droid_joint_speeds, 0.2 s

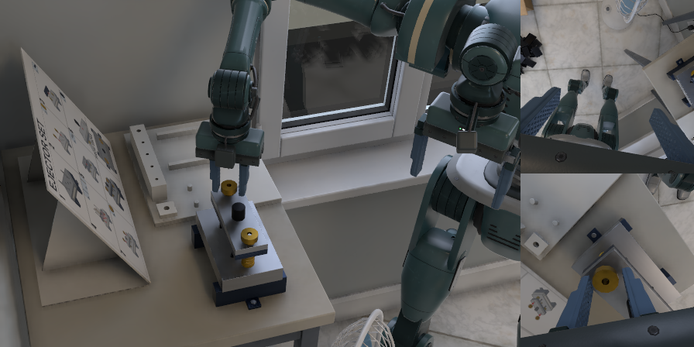R joints 37 93 -49 115 -93 77 3, 338 -440 146, 0 1 -100, -35 94 1, 37. L joints 117 9 -88 88 -63 97 -98, 385 -35 389, 0 0 -100, 0 -100 0, 110. Torso joints 485. Base. Camera 1318 185 1171, -66 -38 -65, -53 85 4

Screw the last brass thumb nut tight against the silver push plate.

[-0.04, 0.02, 0.04, 0.01, 0.01, -0.01, -2.06, 0.66, 0.00, 0.00, 0.00, 0.00, 0.00, 0.00, 0.00, 0.00, 0.000, 0.000, 0.000, 0.00]
